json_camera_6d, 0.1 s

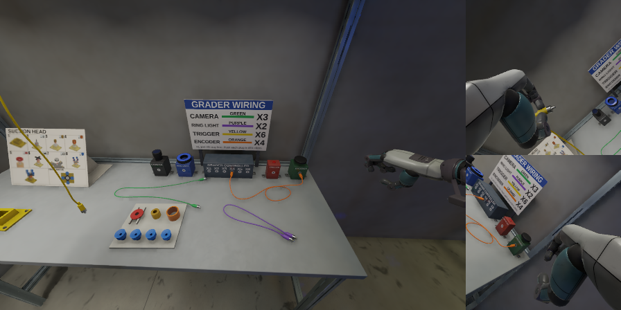R 522 77 568, 2 51 86, -43 -77 47, 16, tips 24 32 133, 25 84 135, 8 54 92. L -492 -284 249, -19 58 80, -17 78 -60, 0, tips 24 -44 133, 27 -71 135, 9 -55 79. Base. Camera 1491, 0 -82 -57
{"right": {"position": [0.522, 0.077, 0.568], "rotation": [-0.902, 0.381, -0.202, -0.431, -0.772, 0.467], "gripper": 0.016, "thumb": [0.024, 0.032, 0.133], "index": [0.025, 0.084, 0.135], "middle": [0.008, 0.054, 0.092]}, "left": {"position": [-0.492, -0.284, 0.249], "rotation": [0.967, 0.248, 0.047, -0.171, 0.779, -0.603], "gripper": 0.000, "thumb": [0.024, -0.044, 0.133], "index": [0.027, -0.071, 0.135], "middle": [0.009, -0.055, 0.079]}, "base": [0.000, 0.000, 0.000]}

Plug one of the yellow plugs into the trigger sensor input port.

{"right": {"position": [0.522, 0.077, 0.568], "rotation": [-0.902, 0.381, -0.202, -0.431, -0.772, 0.467], "gripper": 0.017, "thumb": [0.024, 0.033, 0.133], "index": [0.026, 0.084, 0.135], "middle": [0.008, 0.054, 0.093]}, "left": {"position": [-0.492, -0.284, 0.249], "rotation": [0.967, 0.249, 0.047, -0.171, 0.780, -0.602], "gripper": 0.000, "thumb": [0.026, -0.054, 0.128], "index": [0.029, -0.060, 0.128], "middle": [0.009, -0.055, 0.079]}, "base": [0.000, 0.000, 0.000]}
